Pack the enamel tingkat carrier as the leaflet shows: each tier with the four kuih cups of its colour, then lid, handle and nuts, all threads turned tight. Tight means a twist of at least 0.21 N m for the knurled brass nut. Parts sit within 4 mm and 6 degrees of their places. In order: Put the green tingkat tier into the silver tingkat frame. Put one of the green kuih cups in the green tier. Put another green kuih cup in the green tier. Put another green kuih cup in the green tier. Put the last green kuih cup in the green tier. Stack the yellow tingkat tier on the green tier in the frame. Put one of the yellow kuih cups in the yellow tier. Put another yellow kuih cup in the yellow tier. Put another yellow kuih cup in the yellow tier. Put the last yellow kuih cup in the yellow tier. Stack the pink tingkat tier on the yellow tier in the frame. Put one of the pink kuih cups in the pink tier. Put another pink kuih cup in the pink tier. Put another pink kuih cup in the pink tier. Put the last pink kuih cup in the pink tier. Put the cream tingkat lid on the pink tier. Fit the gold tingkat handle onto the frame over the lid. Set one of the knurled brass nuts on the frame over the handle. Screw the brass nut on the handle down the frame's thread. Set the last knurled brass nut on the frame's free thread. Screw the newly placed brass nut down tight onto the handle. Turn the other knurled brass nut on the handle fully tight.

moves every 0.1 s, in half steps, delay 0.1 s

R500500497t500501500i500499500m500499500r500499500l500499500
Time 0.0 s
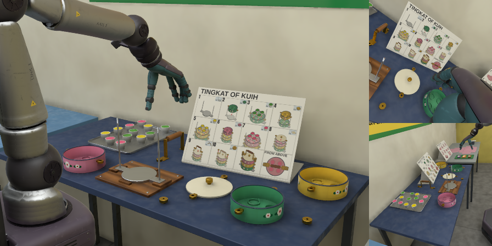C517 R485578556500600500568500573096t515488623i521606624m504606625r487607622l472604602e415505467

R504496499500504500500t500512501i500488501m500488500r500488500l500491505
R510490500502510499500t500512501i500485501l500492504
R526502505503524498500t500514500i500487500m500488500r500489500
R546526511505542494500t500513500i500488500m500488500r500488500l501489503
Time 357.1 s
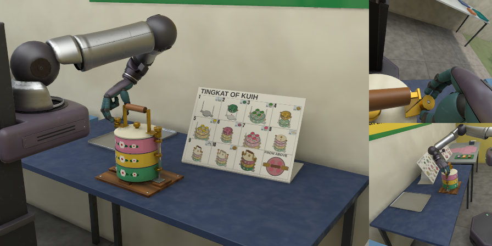C517 R441612630506599484408500462028t514525624i523569626m506568625r490541558l478540553e482533570

R497498495499432498500t501500500m500501500r500500503l501498503
R498498497r500500502l501498503
R501498497500480500500r500500502
R501498497500494500500r500500502
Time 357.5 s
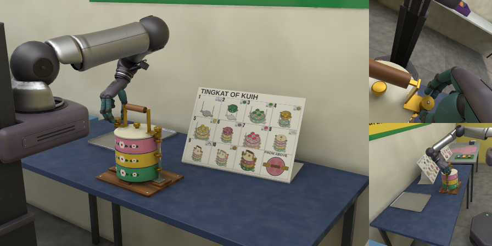C517 R440611630512599487427500432029t515525624i523569626m506569625r490541563l479538557e477534578

Rr500500502l500501501
Rr500500502
Rt500503500i501495500m500496500r500500502l500501501
R501500497500502500500t500505500i501493500m500495500
R501500497500506500500i500493499m500495500l500500501
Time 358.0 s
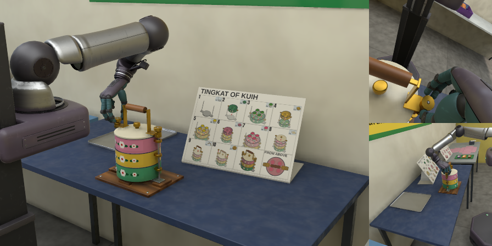C517 R440611630512598488428500431025t515526624i524567626m506567625r490540566l479539559e476534579

R501502497500510500500t500499500i500498499m500495500
R501500497500512500500t501509498i499494498m500496498r500500499l500500499
R501500497500514500500t502520494i498489497m500492496r500500497l501500498
R501500497500516500500t503530489i497485495m499488494l501500497
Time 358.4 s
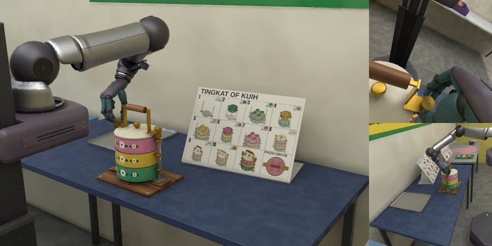C517 R440612630511598487424500434022t515528624i524564625m506565625r490540565l479539559e477534578

R501500497500526500500t503528489r500500497
R499500498500538500500i498485495m500487494r500500497l501500497
R500498500500548500500t504527490r500500497
R500498500502552499500m500486494r500500497l500500498
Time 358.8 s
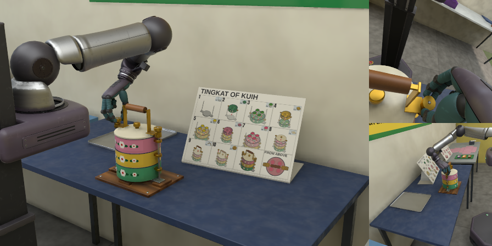C517 R441612630509598485415500447019t513529624i525562625m506565625r490540561l479539555e478534576

R500498500502540499500r500500497l500500498
hold
R499498498500510500500t508525491i496488496m499487495r500501498l500501498
hold
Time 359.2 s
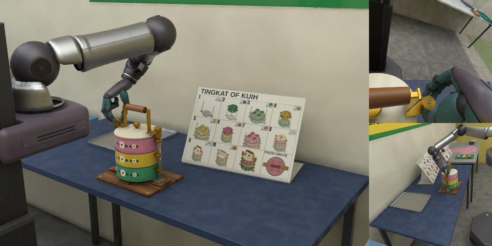C517 R441612630507598484406500465018t511530624i525562625m507565625r491540558l479539553e482533571

Rt510524492r499501498l500501499
Rr499501499l500501499
R499500498501504502500
R499500498501516502500t509524492i498488496r500502499l500501499
R500500500500526500500
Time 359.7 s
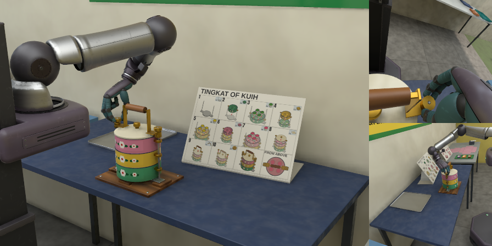C517 R441612630506598483406500466019t513529624i524562625m506565625r490542557l478541551e482533570

R500498500500534500500
R500498500500532500500
R499498498500524500500
hold
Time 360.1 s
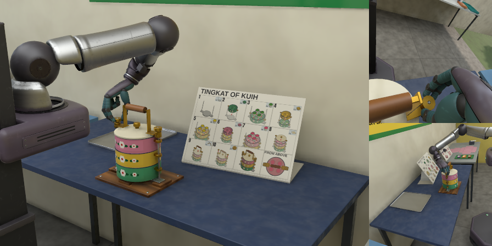C517 R441612630503598482402500481019t514529624i525562625m506565625r490543556l478541551e484533567

hold
Rt509523492m499488495
hold
hold
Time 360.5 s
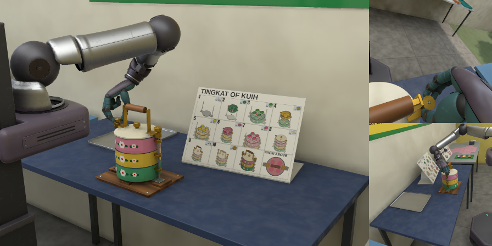C517 R440612630502598482401500486019t514529624i525562625m506565625r490543556l478541551e485532566

R499498498502512499500
R500498500502526499500
R502498499500538500500
R502498499500542500500
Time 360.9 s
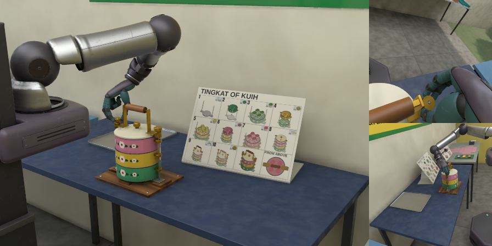C517 R441612630502598483400500491019t514529624i525562625m506564625r490543556l478541551e485532564

R500498500500532500500
R499498498500520500500
hold
Rt510523492
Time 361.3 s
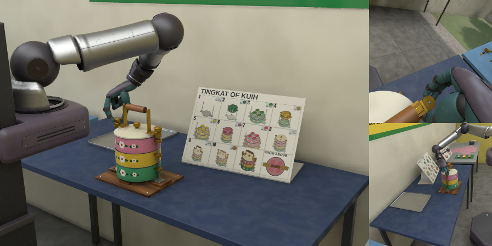C517 R441612630499598482400500509019t514529624i525562625m506565625r490543556l478541551e487531560

hold
hold
R500498500502498499500t506515496i498493498m500493497
R498498501502494499500t501503500i500499500m500499500
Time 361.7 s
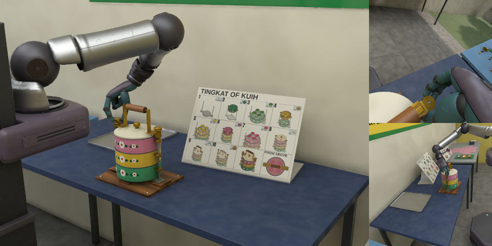C517 R441612630498598482401500511019t514529624i525562625m506565625r490543556l478541551e487531559

R498498501500480500500t500498500i500502500m500502500
R497498499500460500500t500496500i500504500m500503500
R497500499500420500500t500496500m500504500
R496500498500388500500i500502500m500501500
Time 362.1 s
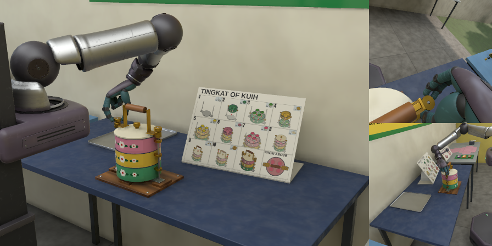C517 R441612630501598483400500497026t514526624i525566626m506568625r490543556l478541551e486531562

R493498497500380500500t501499500i500503500r500498502l500499502
R495498496500392500500i499503500m500499500r500499504l500499503
R497496495499428498500i499502500m500501500r500497504l501498506
R500498496m500501500r500499505l500500504
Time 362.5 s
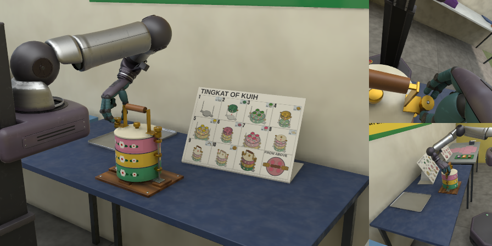C517 R440612630510599487421500439029t514524624i524569626m506568625r490542559l478540553e478533576

R501498497499486498500r500500504l500500502
Rr500500504l500500502
Rr500500502
Rr500500502
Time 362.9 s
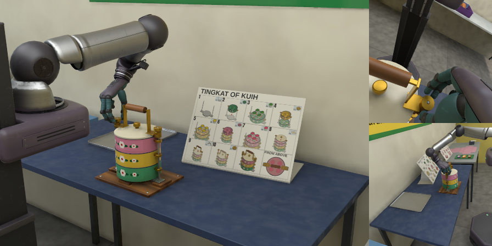C517 R440612630512598488428500431030t515524624i524569626m506569625r490540564l478540557e476533579

R501498497500502500500t500505500i500494500m500495500l501499502
R502498496500504500500
R502500496501508502500t500505500i500493500m500495500r500500501
R502500496501510502500t501501500i499498500m500499500
R502500496500512500500t502511497i499494498m500495498r500500499l500501499
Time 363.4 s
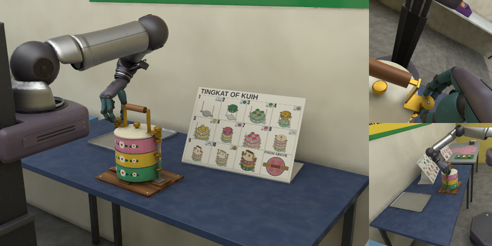C517 R440612630512598487427500432023t514527625i524564626m506565626r490541566l479539559e476533579

R501500497500514500500t503522493i498489496m500490496r500500497l500500498
R501500497500522500500t503528490i498486495m500487494l501500497
R501498497500534500500t503527490r500500497l501501497
R501498497500546500500t503528490i497485495m499486494r500500497l501501497
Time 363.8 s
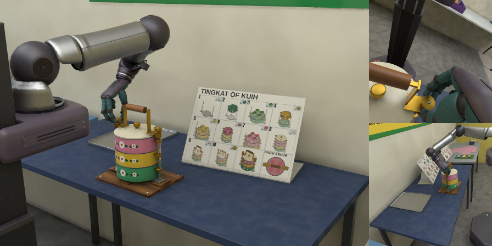C517 R440612630511598486421500438019t515529624i524563626m506564625r490540564l479539557e477533577

R502498499500552500500t505528490r500500497e527504463
R502498499501546502500t506527490i497486495r500500497l500500498
Rt508526491i498487496r500500497l500500498
Rt510524492i498488496m500487495l500500498
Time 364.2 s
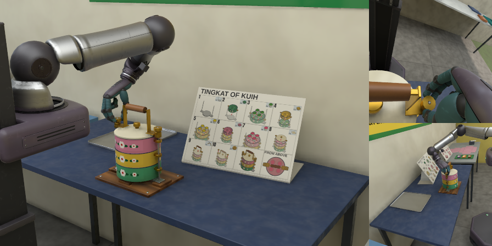C517 R441612630507598484408500460018t510530624i524562625m506565625r490540560l479540554e481533572

Rt511523492i498489496r500501498l500501498
Rt511521493i497490496m500487495
Rt511520493m499488495r499501499
R499498498500504500500t511519494i497491497r499501499l500501499
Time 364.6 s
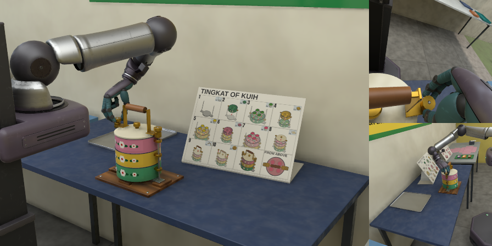C517 R441612630505599484406499465018t510530624i525562625m507565625r491541557l479541552e482534570

R499498498500512500500
R499498498500524500500t510521493i497490496r500501499
R499498498500532500500t510521493i497489496r500501499
R499498498500536500500
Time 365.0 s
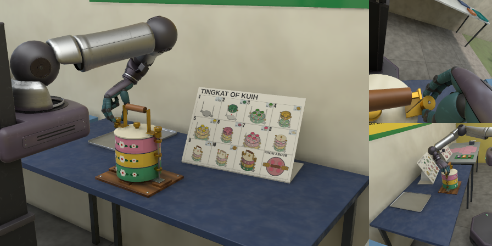C517 R441612630505599484405499470019t512530624i524562625m506565625r490542556l478542551e483533569

R500498500500528500500t511523492m499487494
hold
Ri497488496
Rt512524492
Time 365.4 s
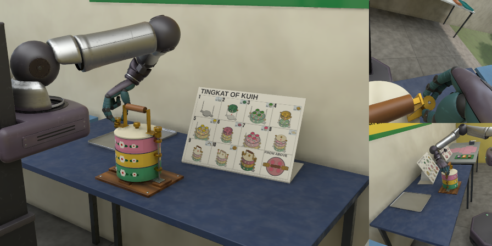C517 R441612630502598483401499485019t512529624i524562625m506565625r490543556l478542551e485533566

hold
hold
R499498498500514500500
R499498498500528500500
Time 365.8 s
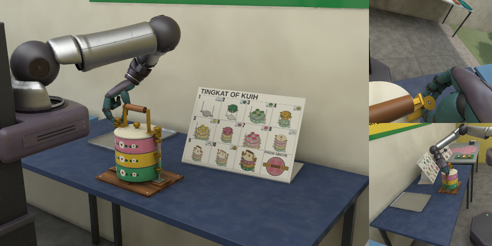C517 R441612630502598483401499486019t512529624i524562625m505565625r490543556l478542551e485533566

R502498499500540500500
R502498499500542500500
R502498499500532500500
R500498500
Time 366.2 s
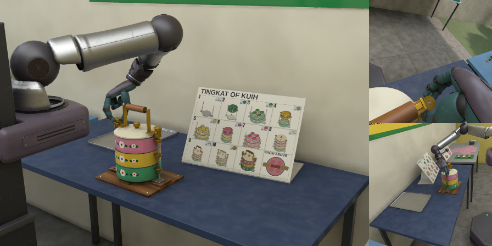C517 R441612630499598482400499502018t518530624i524561625m505565625r490543556l478542551e487532561

Rt499518494i499491497m500486495
Rt495515494i499492497m500486494
Rt491511496m501491497
Rt491509496i499496498m501492497
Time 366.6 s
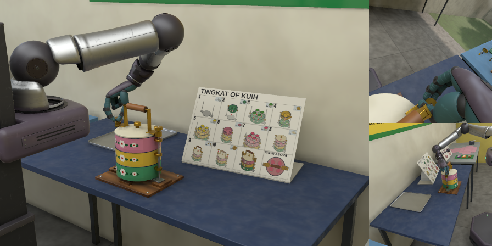C517 R440612630497598482401499510006t526538622i523557624m506563625r490543556l478542551e487531559

R503498501502500499500t492509497
R502498503502498499500t494504498i500499499m500495498r500500502l500499501
R502498503502492499500t492495501i500506501m500501500r500499504l501499503
R502498503502478499500t491488502i501511501m500505500r500498508l501498507
R501498502502460499500t491487503i501511502m500505501r500499505l500499505
R498498501502424499500t489489502m500504501
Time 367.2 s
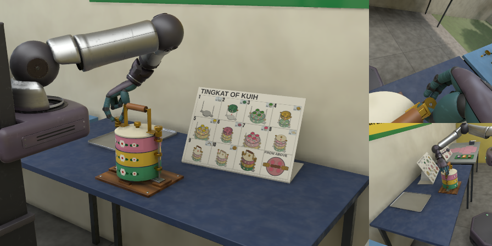C517 R441612630499598483400500504022t522529624i524566625m506567625r490541562l479540556e487531560

R493498497500390500500t494495500i500502500r500500502l500500502
R493498497500380500500t498500500
R495498496499390498500r500500502
R498498497499424498500t501502500l501500501
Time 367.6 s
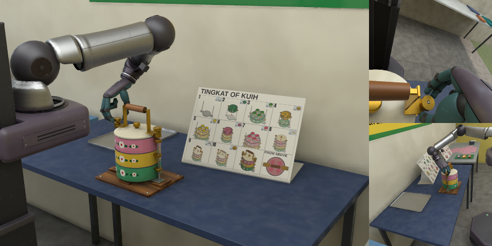C517 R440612631508599486413500451031t514523625i524569625m506569626r490541565l478539558e481533572

Rm500499499r500499501
hold
hold
R500498496500498500500
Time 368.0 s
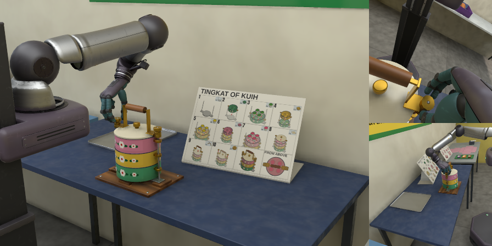C517 R440611630512599488428500431029t515525625i524569625m506568625r490540566l479539559e476533579

hold
R500500496500500500500t500506499i500496500m500496500
R501500497500504500500t500506499
R501502497500506500500t500505500i500496500m500496500
R500500496500510500500t500499500i500496500m500501500
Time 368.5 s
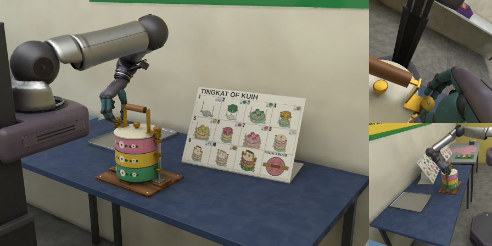C517 R440612630512598488428500431024t515527624i524566625m506566625r490540566l479539559e476533579

R500500496500512500500i500496500
R500500496500516500500t501510498i499497499m500496499r500500499
R501500497500522500500t502520494i499494498m500491497r500500497l500500497
R501498497500534500500t502515496i499497498m500494498e519508477
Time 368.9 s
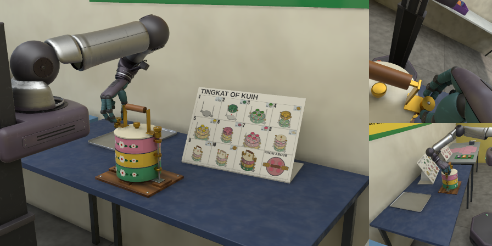C517 R440612630511598487424500435023t514527624i524563625m506565625r490540566l479539559e477533578

R501498497500544500500t503517496i499495499m499493498r500500497
R501498497500550500500t504519494i499494498m499492497r500500497l501501498
R499498498500546500500t505521493i498492498m499490496l501501498
Rt505524492i498491497m500488495r500500497l500500498
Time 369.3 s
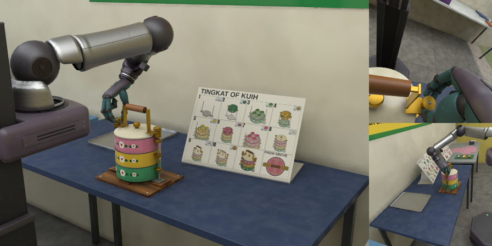C517 R441612630508598484412500453020t513529624i524563625m506566625r490540562l479540556e480534574

R497498499501516502500t505526491i498490497m499486494l500500498
Rt506527490m499485494r500501497l500500498
Rl500501498
Rt507527490l500501498
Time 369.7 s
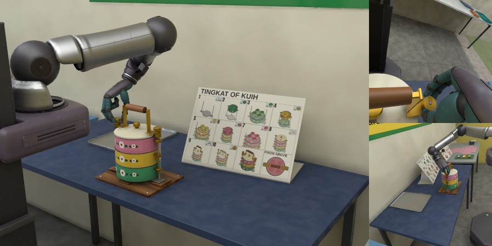C517 R441612630506598483406500465019t513530624i523562625m506566625r490540559l479540553e482534571

Rr500501499
R498498501502510499500
R498498501502522499500
R500498500500532500500r499501499
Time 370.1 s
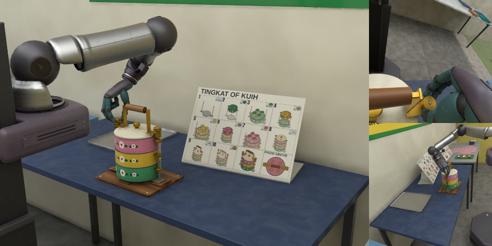C517 R441612630505598483405500468019t513530624i524562625m506565625r490541557l478541551e482534570

R499498498500534500500
R499498498500526500500
hold
Rt510526490i498490496r500501499
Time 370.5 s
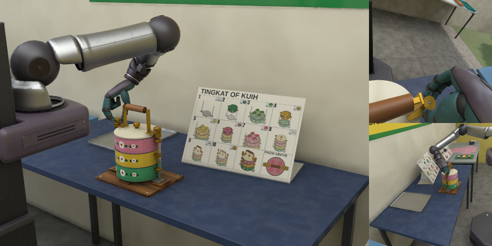C517 R441612630503598483401500483019t511530624i524562625m506565625r490542556l478541551e484533566

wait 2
Rt506515496i499495498m500492497
Rt500501500i500499500m500499500
Rt500498500i500502500m500502500
Rt500497500i500504500m500504500
R499490498t502493500i500508500m500507500r500499502l500499502
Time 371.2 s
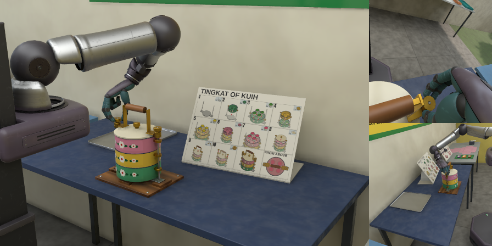C517 R440612630502598483401500485022t510528624i524563625m506566625r490543556l478541551e485533566

R499480498t504493500i499508500m500505500r500499504l500499503
R501472497t503496500i499505501m500502500r500497505
R501470497r500499506l501499505
R501478497t501501500
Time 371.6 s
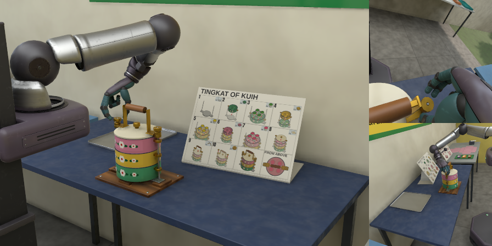C517 R440609630503598483401500485036t514521624i524572625m506572625r490541560l478540554e485531565

Rr500501503l500500503
Rr500500502l500500502
hold
R499498498r500499501
Rr500500501l501500501
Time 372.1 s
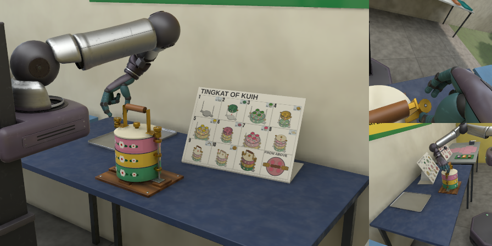C517 R440607630503598483401500485035t514522624i523572626m506572625r490540566l479539559e485530565

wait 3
R499498498
hold
hold
R499494498
R499482498e500488500
R499464498e500470500
R501446497e500452500
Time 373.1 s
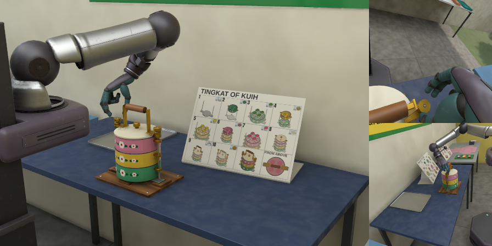C517 R440606630502598483401500485035t514522624i523572626m506572625r490540566l479539560e484529565

R501434497e499440498
R501440497e500444500
R499440498e500444500
R499442498e500446500
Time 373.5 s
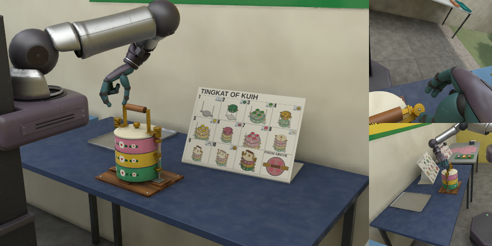C517 R440597630503598483401500485035t514522624i523572626m506572625r490540566l479539560e484521565

R499446498e500448500
R498458497e501454502
hold
hold
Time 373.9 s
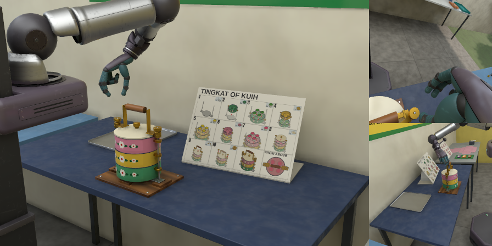C517 R440588630503598483401500485035t514522624i523572626m506572625r490540566l479539560e484512565

R501498497
hold
hold
hold
B501504500
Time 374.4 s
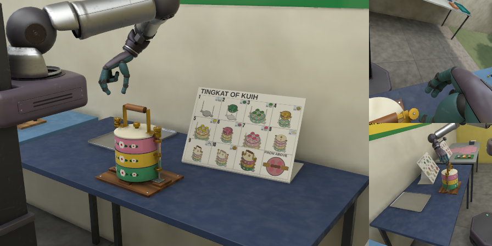C517 R440587630503598483401500485035t514522624i523572626m506572625r490540566l479539560e485511565

B504512500
B509523500
B513534500
B517544500
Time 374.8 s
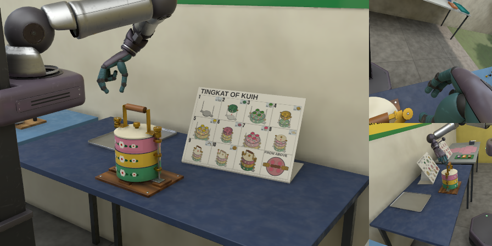C517 R437587635502599483401500485035t514522624i523572626m506572625r490540566l479539560e482511569

B519552500
B521558500
B523562500
B524564500
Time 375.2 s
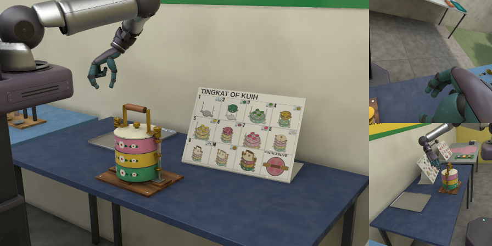C517 R424587656502598483401500485035t514522624i523572626m506572625r490540566l479539560e470511588

B524564500
B523562500
B522558500
B520553500
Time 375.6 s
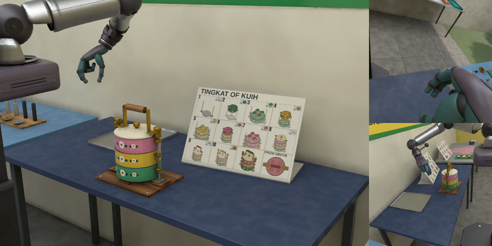C517 R409587680503598483401500485035t514522624i523572626m506572625r490540566l479539560e455511612

B517546500
B513537500
B510526500
B506515500
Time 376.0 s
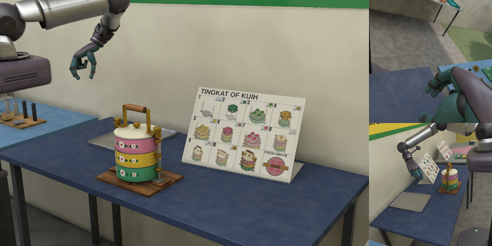C517 R399587697503598482401500485035t514522624i523572626m506572625r490540566l479539560e444510630

hold
hold
hold
hold
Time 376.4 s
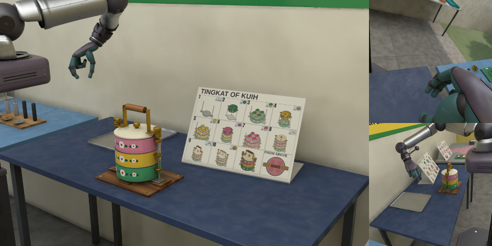C517 R398587698502598483401500485035t514522624i523572626m506572625r490540566l479539560e442510633

hold
hold
hold
hold
R501482497t501501500i500498499m500499499
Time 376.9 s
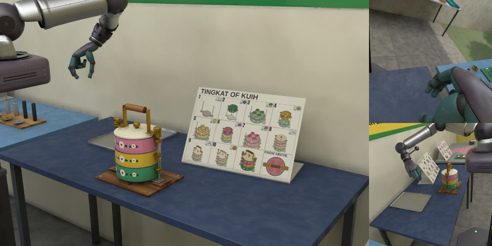C517 R398587698503598483401500485035t514522624i523572626m506572625r490540566l479539560e442511633

R501462495t501507499i500495499m500496499r500500499l500500499
R510430485500492500500t501502500i500498500m500499500r500499500l500499500
R522410468500484500500t501508498i500496499m500496499r500500498l500500499
R549420435500464500500t500498501i500501501m500500501r500500501l500500501
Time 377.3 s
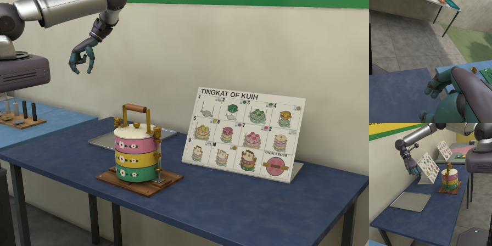C517 R398580698503598483401500483029t515526624i523569625m506570625r490540566l479539559e442508632

R576446402500444500500r500500501
R598476377500430500500r500500501
R607494365500422500500i500501500e522486425
R608504362499416498500
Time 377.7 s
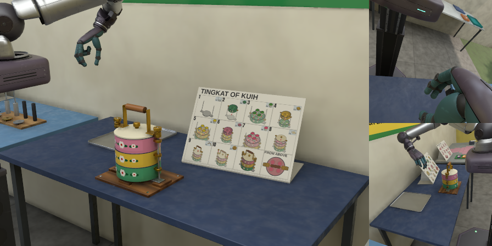C517 R411572683508599485411500455030t515524624i523570626m506570626r490540566l479539560e444501624

R605508366497410499500e506458429
R599510374497408499500e485422441
R591508384497406499500e467400450
R581508395497406499500e469412449
